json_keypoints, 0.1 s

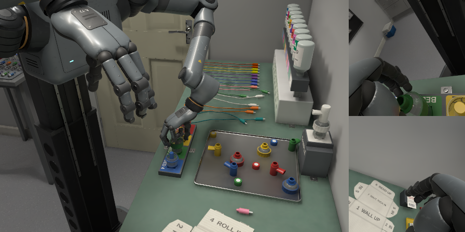R 516 -253 507, 0 0 -100, 100 0 0, 96, tips 17 -13 122, 29 106 124, 6 107 125, -18 107 121. L 301 160 75, 0 1 -100, 54 84 0, 52, tips 17 -12 124, 27 -80 125, 6 -81 125, -13 -42 59. Base. Camera 851 -529 729, -53 66 -53, 79 61 -4
{"right": {"points": [516.4, -253.2, 626.5, 458.3, -253.0, 506.6, 574.3, -253.1, 506.5], "thumb": [16.8, -12.7, 121.9], "index": [29.1, 105.9, 123.5], "middle": [5.6, 107.0, 124.6], "ring": [-18.0, 106.8, 121.1]}, "left": {"points": [301.6, 159.7, 195.4, 320.6, 190.7, 75.6, 282.0, 130.0, 75.3], "thumb": [17.4, -11.9, 123.6], "index": [26.6, -79.8, 124.6], "middle": [5.6, -80.8, 124.9], "ring": [-13.4, -41.8, 58.9]}, "base": [0.0, 0.0, 0.000]}

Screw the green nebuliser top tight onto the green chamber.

{"right": {"points": [516.0, -253.4, 626.6, 458.0, -253.3, 506.6, 574.0, -253.4, 506.5]}, "left": {"points": [300.3, 159.7, 196.3, 306.4, 196.0, 76.4, 294.5, 124.3, 76.1], "thumb": [16.8, -12.3, 123.6], "index": [26.1, -80.6, 124.6], "middle": [5.6, -81.4, 124.8], "ring": [-13.4, -40.9, 63.8]}}
